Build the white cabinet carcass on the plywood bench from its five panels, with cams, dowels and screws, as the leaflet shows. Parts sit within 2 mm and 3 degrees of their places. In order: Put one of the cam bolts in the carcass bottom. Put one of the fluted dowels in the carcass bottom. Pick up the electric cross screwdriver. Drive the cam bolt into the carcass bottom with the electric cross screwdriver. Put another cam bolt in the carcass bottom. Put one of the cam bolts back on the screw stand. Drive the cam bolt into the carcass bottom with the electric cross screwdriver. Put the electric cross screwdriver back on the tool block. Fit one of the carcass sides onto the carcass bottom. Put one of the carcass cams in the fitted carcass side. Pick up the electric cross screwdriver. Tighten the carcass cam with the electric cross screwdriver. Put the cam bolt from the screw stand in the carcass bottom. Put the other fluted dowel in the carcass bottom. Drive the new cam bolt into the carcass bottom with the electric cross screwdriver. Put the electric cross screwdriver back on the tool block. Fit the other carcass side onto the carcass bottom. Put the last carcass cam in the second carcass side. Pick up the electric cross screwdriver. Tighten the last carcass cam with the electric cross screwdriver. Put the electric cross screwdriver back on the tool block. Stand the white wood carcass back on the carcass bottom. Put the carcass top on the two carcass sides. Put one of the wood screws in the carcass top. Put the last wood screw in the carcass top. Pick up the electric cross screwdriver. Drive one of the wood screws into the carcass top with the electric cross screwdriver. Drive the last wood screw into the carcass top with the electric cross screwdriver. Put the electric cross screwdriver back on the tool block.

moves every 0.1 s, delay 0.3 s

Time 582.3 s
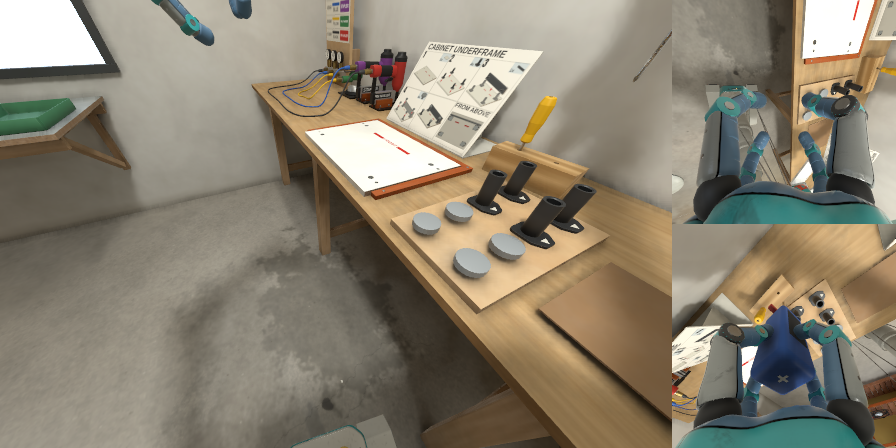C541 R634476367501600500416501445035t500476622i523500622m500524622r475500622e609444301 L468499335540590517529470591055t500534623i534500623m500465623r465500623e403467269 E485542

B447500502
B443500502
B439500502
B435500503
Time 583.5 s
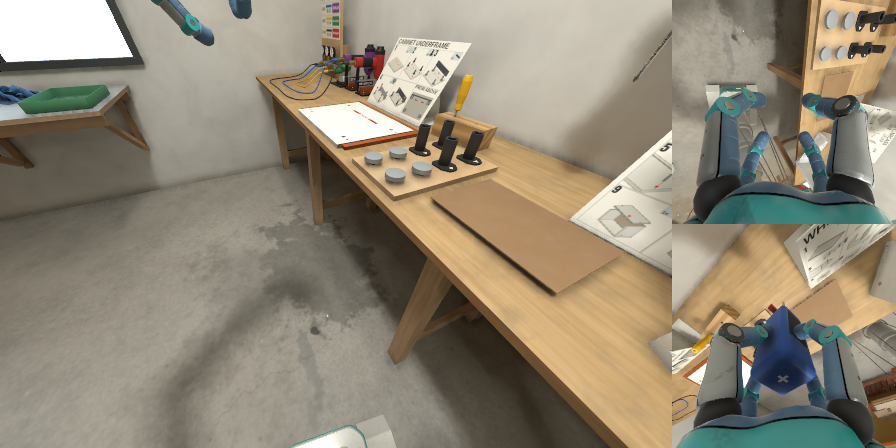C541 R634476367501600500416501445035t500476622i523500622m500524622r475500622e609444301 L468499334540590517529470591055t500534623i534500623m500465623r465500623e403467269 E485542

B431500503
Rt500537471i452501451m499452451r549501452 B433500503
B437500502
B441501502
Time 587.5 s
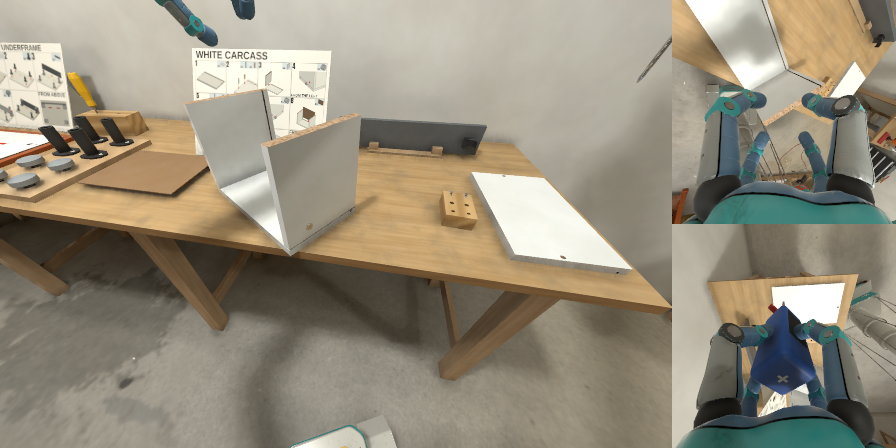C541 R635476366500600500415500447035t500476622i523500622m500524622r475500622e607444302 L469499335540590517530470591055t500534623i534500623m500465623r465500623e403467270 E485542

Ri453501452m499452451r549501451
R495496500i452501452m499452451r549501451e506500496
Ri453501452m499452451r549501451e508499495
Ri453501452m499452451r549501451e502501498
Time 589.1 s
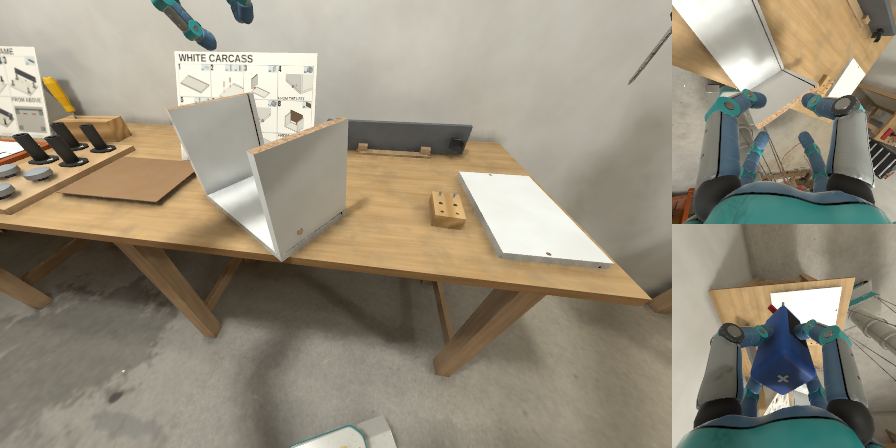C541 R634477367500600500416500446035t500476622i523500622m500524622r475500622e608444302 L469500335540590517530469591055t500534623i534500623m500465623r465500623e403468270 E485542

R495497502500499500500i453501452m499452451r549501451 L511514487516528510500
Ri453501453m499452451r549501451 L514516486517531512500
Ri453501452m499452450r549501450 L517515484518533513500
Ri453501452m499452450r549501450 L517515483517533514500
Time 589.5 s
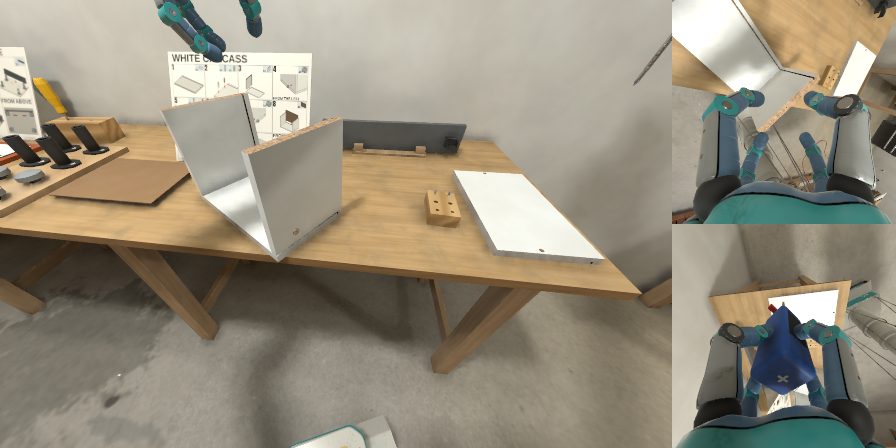C541 R635477366500600500415500447035t500476622i523500622m500524622r475500622e609444302 L472503332537591520550462578060t500537623i537500623m500464623r464500623e403469270 E485542

Ri453501452m499452450r549501450 L516516486515530513500
Ri453501453m499452451r549501451 L515519492512525511500
Ri453502453m499452451r549501451 L513521496509518508500
Ri453502452m499452450r549501450 L509519500505509504500
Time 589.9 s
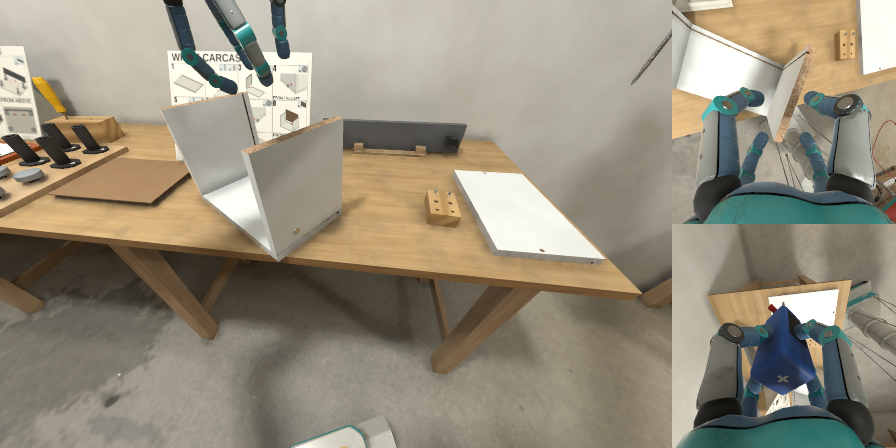C541 R634477367500600500416500446035t500476622i523500622m500524622r475500622e608444303 L478511326531591528585461534060t500537623i537500623m500463623r464500623e403470270 E485542

Ri453502452m499452450r549501450 L505513501502503501500
Ri453502452m499452450r549501450 L502505501
Ri453502452m499452450r549501450 L501501499500500500500
Ri453502452m499452450r549501450 L500499499
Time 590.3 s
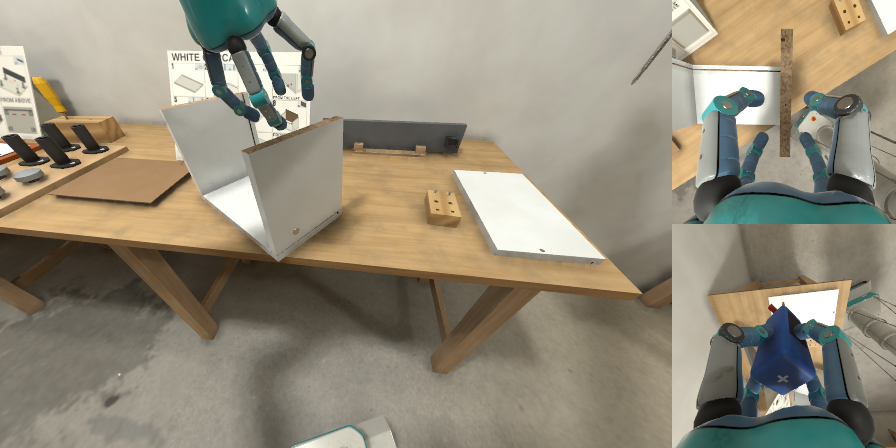C541 R634477367500600500416500446035t500476622i523500622m500524622r475500622e608444303 L484520325528591532595469504060t500537623i537500623m500463623r464500623e406473271 E485542

Ri453502452m499452450r549501450
Ri453502452m499452450r549501450 L500499499t500496500i495500500m500505500r505500500
Ri453502452m499452450r549501450 L502504501
Ri453502452m499452450r549501450 L505510503t500496500
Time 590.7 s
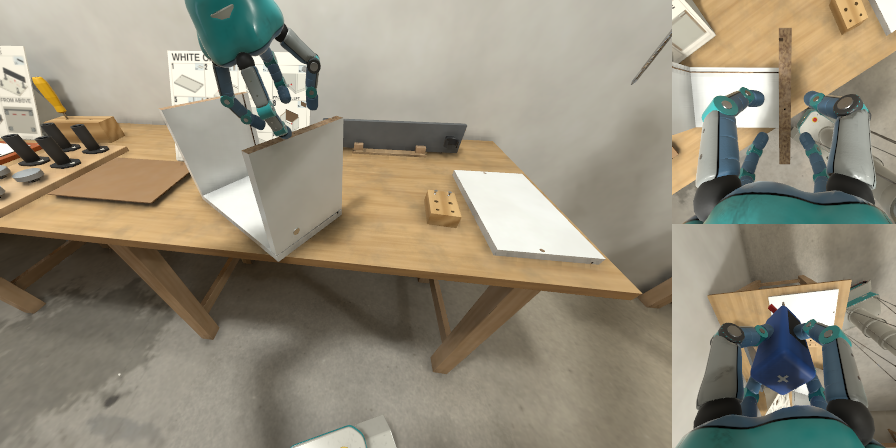C541 R634477367500600500416500446035t500476622i523500622m500524622r475500622e608444303 L485522325528590532595470503060t500537623i537500623m500463623r464500623e407474271 E485542

Ri453502452m499452450r549501450 L508516505t500493499i489500497m500510497r510500498
Ri453502452m499452450r549501450 L509520507501501500500t500499500i499500500m500501500r501500500
Ri453502452m499452450r549501450 L507520507
Ri453502452m499452450r549501450 L506520506t500502501m500496501r496500501
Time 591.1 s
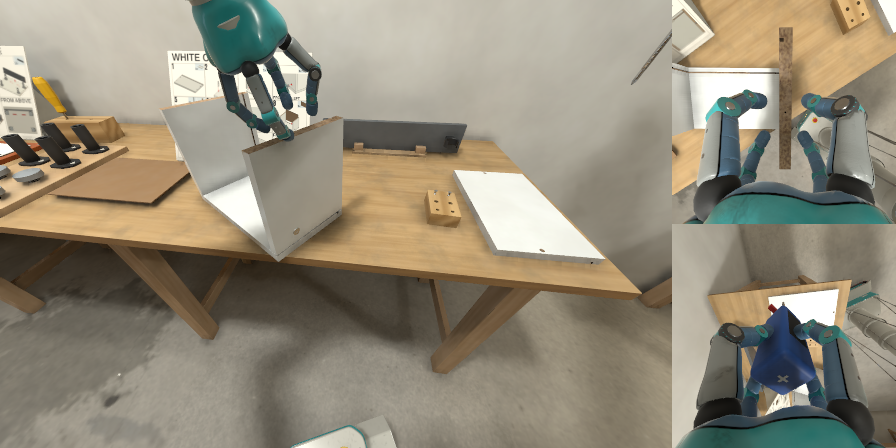C541 R634477367500600500416500446035t500476622i523500622m500524622r475500622e608444303 L486524326528591532595469503052t500533623i533500623m500468623r468500623e408476272 E485542

Ri453502452m499452450r549501450 L507520506500500500500
Ri453502452m499452450r549501450 L506517506
Ri453502452m499452450r549501450 L504512504
Ri453502452m499452450r549502450 L503508502
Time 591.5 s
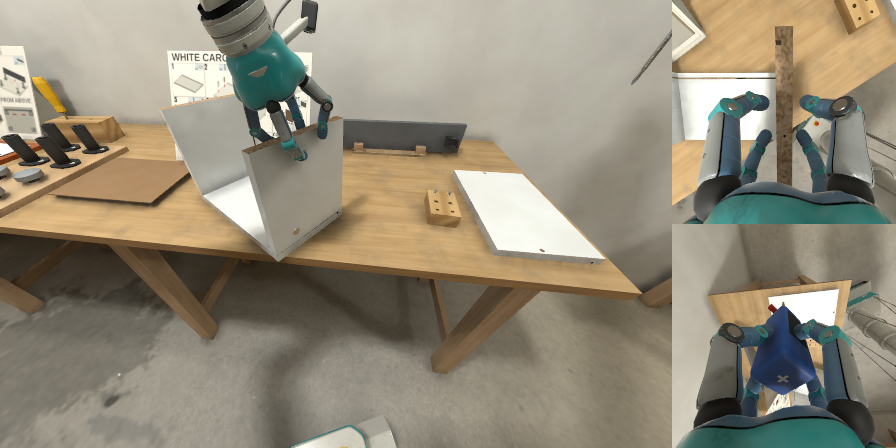C541 R634477367500600500416500446035t500476622i523500622m500524622r475500622e608444303 L489533330528590532595469503049t500532623i531500623m500469623r470500623e413481272 E485542

Rt500536472i453502453m499452450r549502450
Ri453502453m499452450r549502450
Ri453502453m499452450r549502450
Ri453502453m499452450r549502450
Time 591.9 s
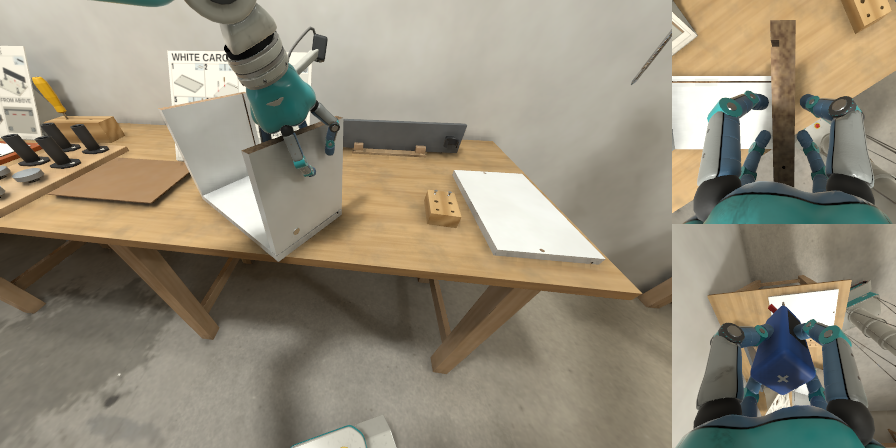C541 R634477367500600500416500446035t500476622i523500622m500524622r475500622e608444302 L491540332528590532595469503050t500532623i531500623m500468623r468500623e417484273 E485542

Ri453502453m499452450r549502450 Lt500494500i495500500m500505500r505500500
Ri453502453m499452450r549502450
Ri453502453m499452450r549502450 Lt500494500i494500500
Ri453502453m499452450r549502450 Lt500494500i494500500m500505500r505500500
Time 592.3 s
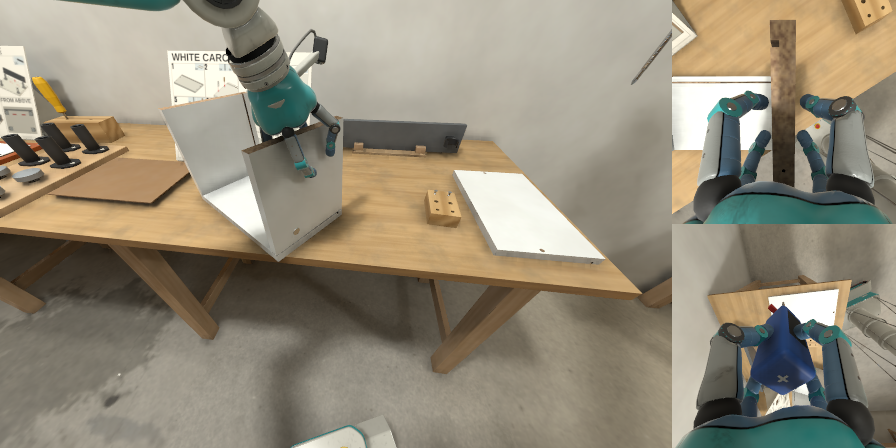C541 R634477367500600500416500446035t500476622i523500622m500524622r475500622e608444303 L491540332528590532595469503050t500532623i531500623m500468623r468500623e417484273 E485542

Ri453502453m499452450r549502450 Lt500495500i494500500m500505500r505500500
Ri453502453m499452450r549502450 Lt500494500i494500500m500505500
Ri453502453m499452450r549502450 Lt500494500i494500500m500505500r505500500
Ri453502453m499452450r549502450 Lt500494500i494500500m500505500r505500500
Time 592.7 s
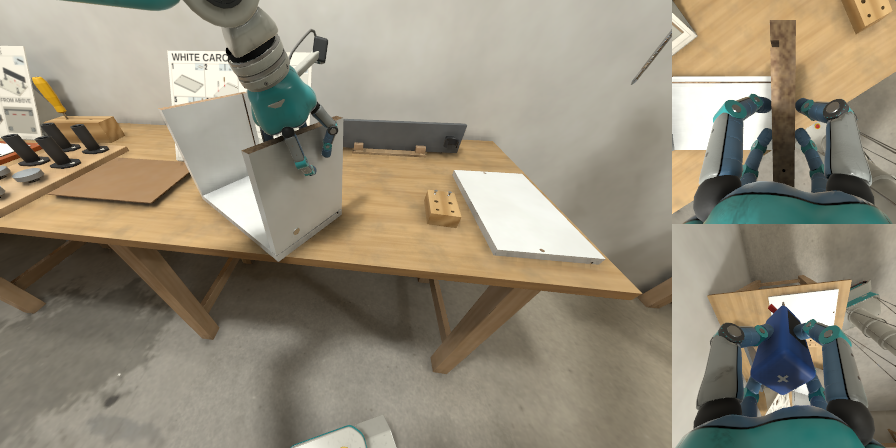C541 R634477367500600500416500446035t500476622i523500622m500524622r475500622e608444303 L491540332528590532595469503038t500525623i525500623m500473623r473500623e417484273 E485542

Ri453502453m499452450r549502450 Li494500500m500505500r505500500
Ri453502453m499452450r549502450 Lt500500499i499500499m500505500r505500500
Ri453502453m499452450r549502450 Lm500501500r505500500
Ri453502453m499452450r549502450 Lt500485493i479500489m500518491r518500491
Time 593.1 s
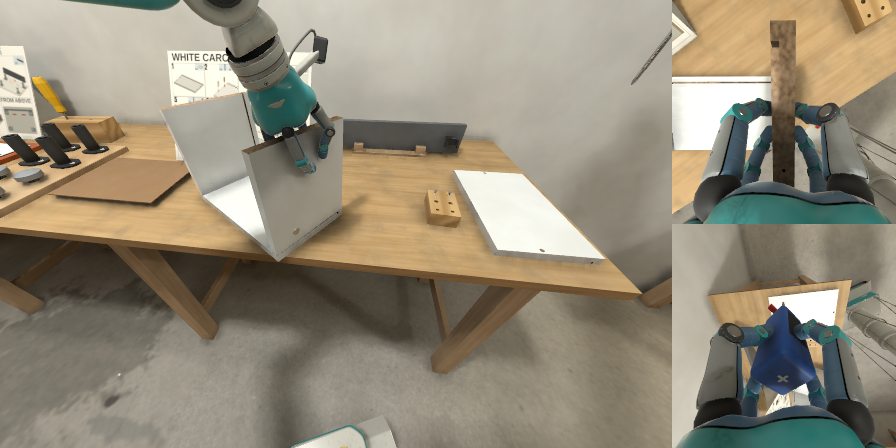C541 R634477367500600500416500446035t500476622i523500622m500524622r475500622e608444303 L491540332528590532595469503026t500519624i520500624m500479623r479500623e417484273 E485542

Ri453502453m499452450r549502450 L500499499t500469480i459500469m500537471r536500471
Ri453502453m499452450r549502450 Lt500461466i452500446m500546448r545500448
Ri453502453m499452450r549502450 Lt500462464i453500444m500545447r544500447
Ri453502453m499452450r549502450 Lt500463465
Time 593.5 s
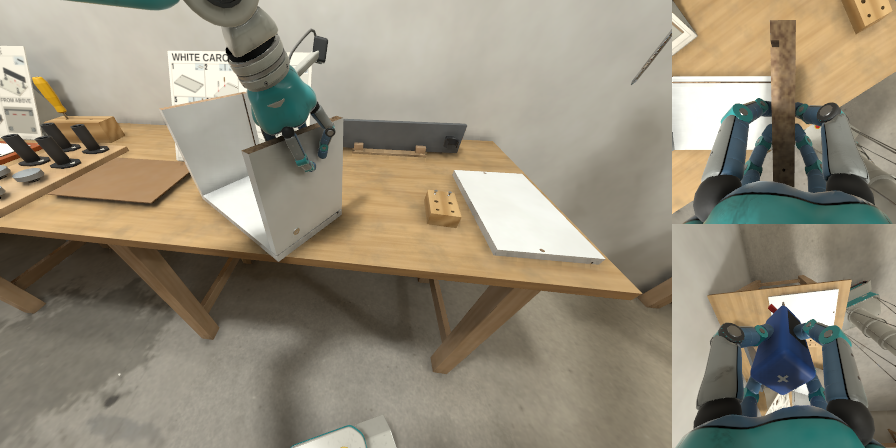C541 R634477367500600500416500446035t500476622i523500622m500524622r475500622e608444303 L491540332528590532595469503022t500518623i518500623m500482623r482500623e417484273 E485542

Ri453502453m499452450r549502450
Ri453502453m499452450r549502450 Lt500464466
Ri453502453m499452450r549502450
Ri453502453m499452450r549502450 L500499499
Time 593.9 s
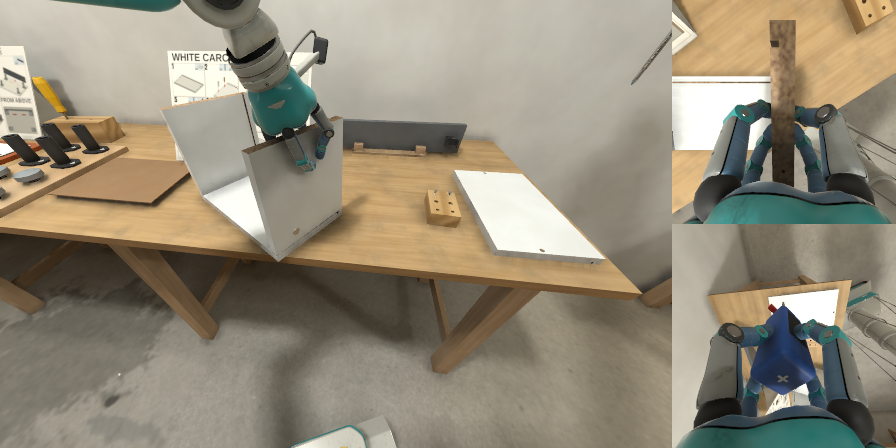C541 R634477367500600500416500446035t500476622i523500622m500524622r475500622e608444303 L491540332528590532595470503018t500515622i517500623m500483622r484500622e417484273 E485542

Ri453502453m499452450r549502450 L500503499
Ri453502453m498452450r549502450 L500506498
Ri453502453m498452450r549502450 L499510498
Ri453502453m498452450r549502450 L499512499
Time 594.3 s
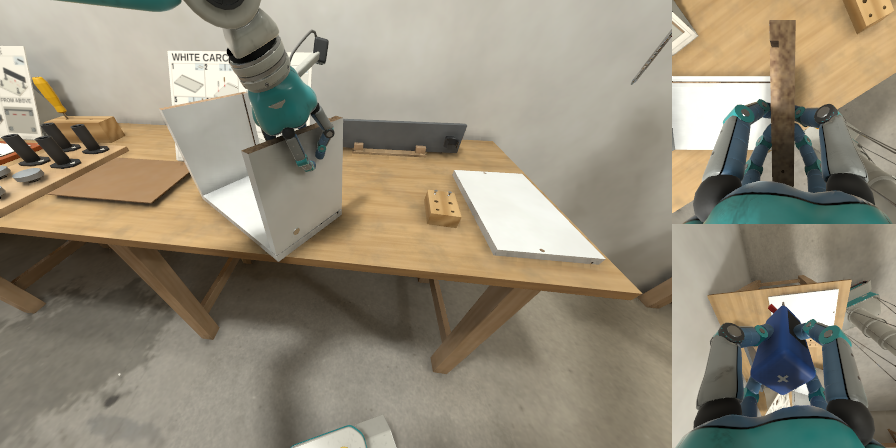C541 R634477367500600500416500446035t500476622i523500622m500524622r475500622e608444303 L491540332528590533595470503018t500515622i517500623m500483622r484500622e417484273 E485542

Ri453502454m498452450r549502450 L499513499
Ri453502454m498452450r549502450
Ri453502454m498452450r549502450
Ri453502454m498452450r549502450
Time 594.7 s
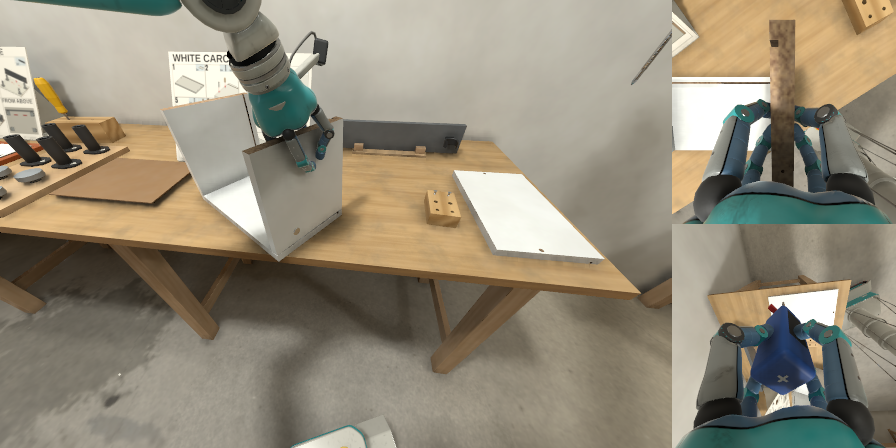C541 R634477367500600500416500446035t500476622i523500622m500524622r475500622e608444303 L491540333528590533595469503018t500515622i517500623m500483622r484500622e417485273 E485542

R498500501501502501500i453502454m498452450r549502450
R494504498502506502500i453502454m498452450r549502450
R492506493502509503500i453502454m498452450r549502450
R487510489503514506500i453502454m498452450r549502450
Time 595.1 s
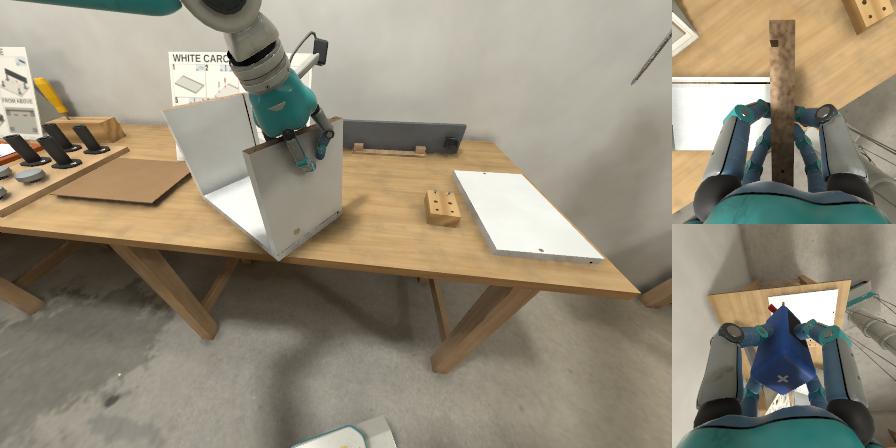C541 R634477367500600500416500446035t500476622i523500622m500524622r475500622e608444303 L491540333528590534595469503018t500515622i517500623m500483622r484500622e417485273 E485542

R480514486505520508500i453502454m498452450r549502450e540514466
R476518483505524510500i453502454m498452450r549502450e537511463
R472521479505528513500i453502454m498452450r549502450
R467525476504532516500i453502454m498452450r549502450
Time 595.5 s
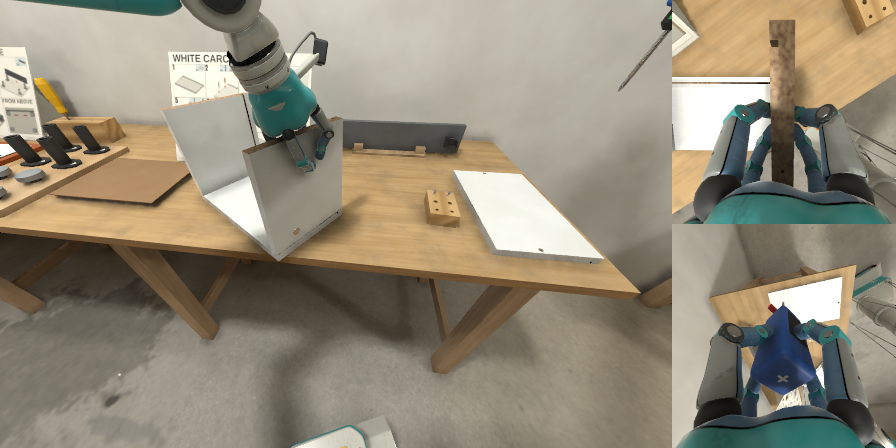C541 R630480364496600504409498458035t500476622i523500622m500524622r475500622e622448294 L491540333528590534595469503018t500515622i517500623m500483622r484500622e417485274 E485542

R466527474503533518500i453502454m498452450r549502450
R466528475502533519500i453502454m498452450r549502450
R466527476500532520500i453502453m498452449r549502449
R465528475499532522500i453502453m498452449r549502449
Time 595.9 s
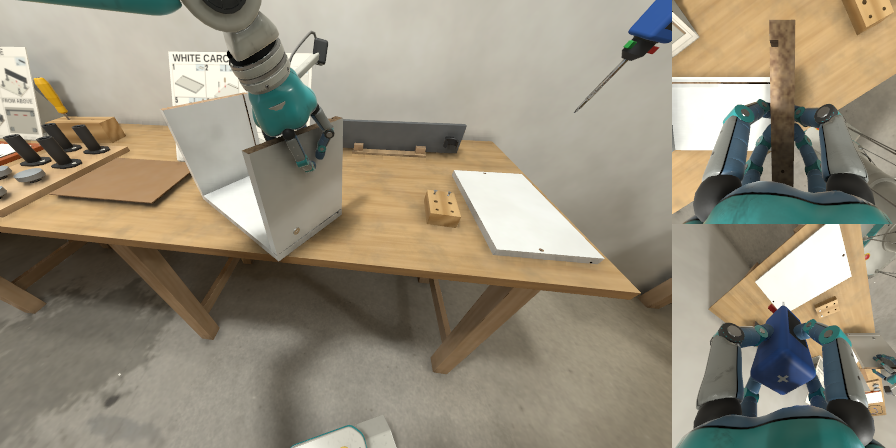C541 R618490355482597515402483497035t500476622i523500622m500524622r475500622e637450276 L491540333528590534595469503018t500515622i517500623m500483622r484500622e417485274 E485542

R466528475498531523500i453502454m498452450r549502450
R467528476497530523500i453502454m498452450r549502450
R467528476495529524500i453502454m498452450r549502450
R467529476494527525500i453502454m498452450r549502450
